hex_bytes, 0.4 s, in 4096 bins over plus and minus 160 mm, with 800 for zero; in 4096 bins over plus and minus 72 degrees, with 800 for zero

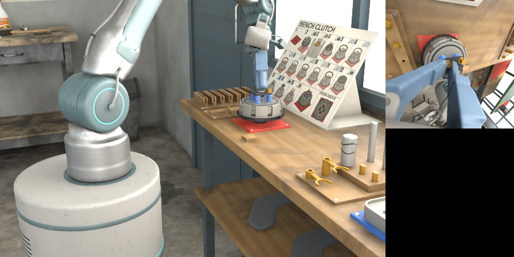R 193 332 1392, 0 90 -43, 0 -43 -90, 8. Base. Camera 437, -1 31 95, 100 3 0

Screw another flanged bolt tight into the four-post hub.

7EA7BD83B8066EDA3EFFF800800800
